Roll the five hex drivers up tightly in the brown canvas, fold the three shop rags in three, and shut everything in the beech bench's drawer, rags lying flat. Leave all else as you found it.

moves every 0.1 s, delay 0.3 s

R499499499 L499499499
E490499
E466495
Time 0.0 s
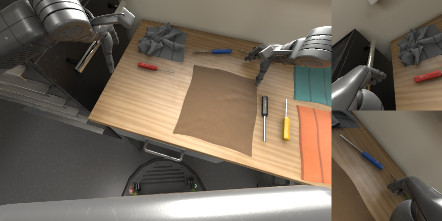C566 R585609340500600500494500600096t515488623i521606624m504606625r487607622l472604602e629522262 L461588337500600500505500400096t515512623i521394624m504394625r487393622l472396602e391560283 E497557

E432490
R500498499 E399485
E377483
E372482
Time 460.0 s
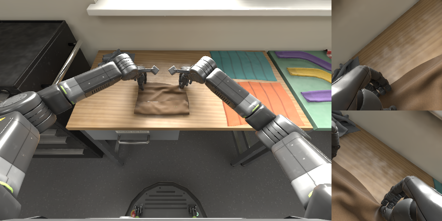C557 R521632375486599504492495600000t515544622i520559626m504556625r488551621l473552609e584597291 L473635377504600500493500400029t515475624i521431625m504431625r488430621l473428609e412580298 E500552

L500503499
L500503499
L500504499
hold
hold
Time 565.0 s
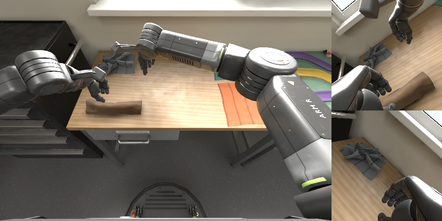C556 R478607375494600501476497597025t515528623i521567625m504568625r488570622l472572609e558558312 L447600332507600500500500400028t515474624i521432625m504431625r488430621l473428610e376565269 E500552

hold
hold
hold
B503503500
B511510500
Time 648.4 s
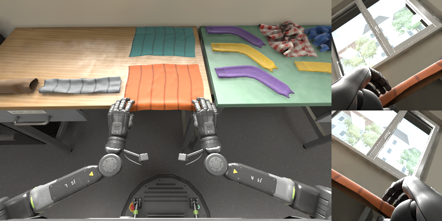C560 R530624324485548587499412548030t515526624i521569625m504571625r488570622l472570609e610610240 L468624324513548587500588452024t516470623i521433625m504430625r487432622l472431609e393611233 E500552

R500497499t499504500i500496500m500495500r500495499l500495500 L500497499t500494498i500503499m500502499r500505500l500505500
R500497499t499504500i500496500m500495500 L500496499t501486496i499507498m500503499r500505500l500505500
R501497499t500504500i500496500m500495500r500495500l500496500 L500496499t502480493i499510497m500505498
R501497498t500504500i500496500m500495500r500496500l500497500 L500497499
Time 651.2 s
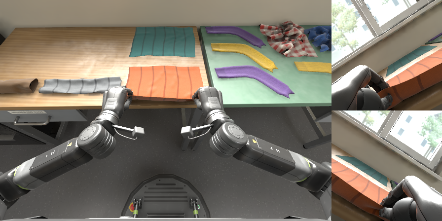C560 R530613329486583554499445584000t515540626i523550625m504548626r487547621l473549609e610604256 L468613329513583555501555417000t515454622i520442626m504445624r487448622l472446609e391605250 E500552

R500493515485500500500 L500494514484500500500i500514495
R500495515484499500500 L500495515485500500500
R500496515484499500500 L500496516485500500500m501504499
R500498515484500499500 L500497515485500500500t501487494r500501500
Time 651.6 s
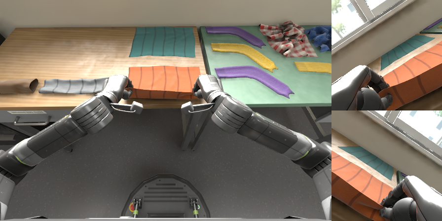C560 R530611335486593534499465594000t515541625i523550625m504548626r487547621l473549609e608599267 L468610334513593534501534406000t516453622i521443626m504446624r487449622l473447609e394601263 E500552

R500499515485500499500 L500499514485500500500l500501500
R499500514485500500500 L500500514485500500500i498514495
R500502514485500500500 L500501514484500499500
R500503513485500500500 L500502513485500499500
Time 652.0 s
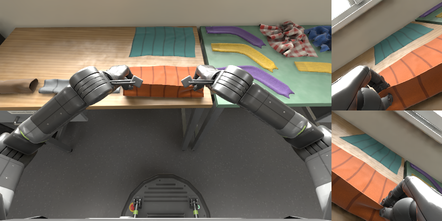C560 R530610341487598512498488599000t515541625i523550625m504548626r487547621l473549609e603595277 L468610340513598513501513401000t516454622i522443626m505446624r487450622l473448609e399597273 E500552

R500504512485500500500 L500504512485500500500t501486494
R500504511485500500500 L500505511485500500500
R500505510485500499500 L500505510485500500500
R500506509485500499500 L500505509485500500500m500504498
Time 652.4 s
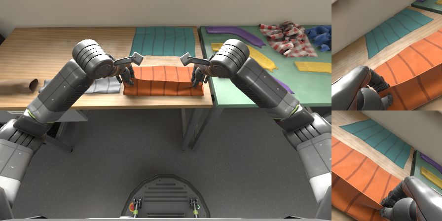C560 R530612345487599489498511599000t515541625i523550626m504548626r487547621l473549609e597592284 L468611345514598490501490401000t516454622i521443626m505447624r487450622l473448609e404594281 E500552

R500507508485500500500 L500506508485500500500
R500507507485500500500 L500507507485500500500
R500507506485500499500 L500507506485500500500
R500506505486500499500 L500506505486500500500
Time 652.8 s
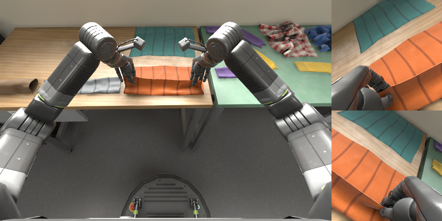C560 R530615349487593467498533594000t515541625i523550626m504548626r487547621l473549609e590589290 L468614348514593468501467406000t516454622i521443626m504446624r487450622l473448609e411591287 E500552

R500503502492500500500 L500504502492500500500
R500501500497500500500
hold
R500498499
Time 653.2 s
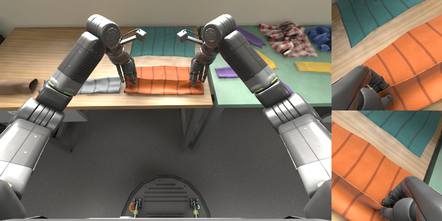C560 R530617350488586450498550587000t515541625i523550626m504548626r487547621l473549609e585586294 L468617350515586451500450413000t516453622i521443626m504446624r487450622l473448609e416588291 E500552

hold
hold
hold
L499499499
hold
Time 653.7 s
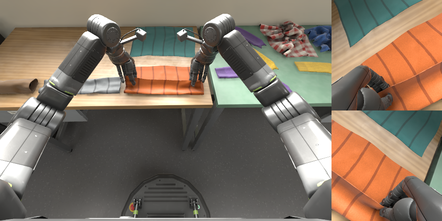C560 R530617350488585449498551586000t515541625i523550626m504548626r487547621l473549609e584586294 L468617350514586451500450413000t516453622i521443626m504446624r487450622l473448609e416588292 E500552

hold
Ri497486494
hold
Rt503523491i497488495m501495496r500501500l499501500 L500499500t501488495i499513495m500503499
R500498500t502512495i499496498m500501498r500505500l499505500 L500498500t500497499i499508497m500500499r500496500l499496500
R500497500501500500500t501502498i500501499m500504499r500506500l499507500 L500497500t499509502i499500499m500495501r500492500l498491500
R500497500503500500500t501491500i500509501m500509500r500510500l500512501 L500497500502500500500t499513502i499497499m500494501l500491500
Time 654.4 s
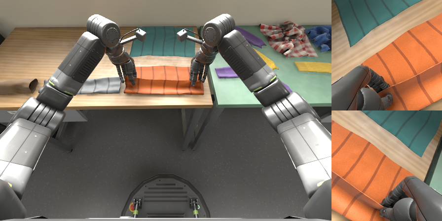C560 R530617350488585449498551586000t514542625i521551626m504549626r487547621l473549609e584586294 L468617350514586451500450413000t516453622i522443626m504446625r487450622l473448609e416588292 E500552

R500497500506500500500t501495500i499502499m500505500r500505500l500505500 L500497500506500500500t499513502m500495501r500493500l500494500
R500498500509500500500t501491500i499507499m500508500r500508500l500506499 L500497500510500500500t500509501i500495500m500495500r500494500l501495500
R501498500512500500500t500496500i500502499m500503500r500504500l501502499 L500498500511500500500i500496500m500496500r500494500l501495500
R501498500512500501500t500493500i500507500m500507500r500507500l501507500 L500498501512500500500t500503500i500496500m500496500r500495500l501495500e489503492
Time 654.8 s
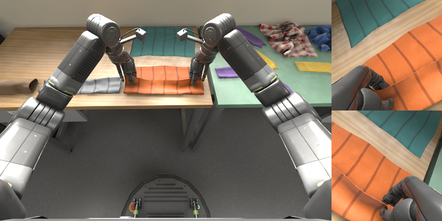C560 R530617351488587452498548588003t515538624i521557626m504556625r487556621l472559610e584586294 L468616350514587453500452412006t515463624i521442625m504441625r487443622l472440609e416588292 E500552

R500498500509500501500m500504500 L500499501509500500500l500497500
Rl500504500 L500499500505500500500r500499500
R499500499501500500500t500499500
hold
